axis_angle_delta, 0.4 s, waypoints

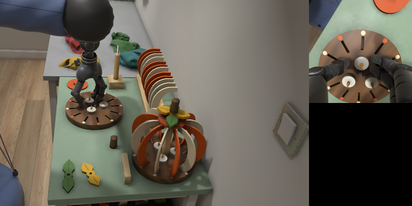R 615 -48 48, 1 1 -100, 82 58 1, 52, tips 0 -39 176, 15 36 178, -15 36 178. Base. Camera 580 -1170 830, 23 79 -57, 97 -19 13

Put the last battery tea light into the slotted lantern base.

position: 0.1 0.2 2.3; rotation: -0.64 -0.17 0.75 0.5; gripper: 2.7; thumb: 0.0 1.0 -0.1; index: 0.0 -0.7 -0.1; middle: 0.0 -0.7 -0.1
base: 0.0 0.0 0.0
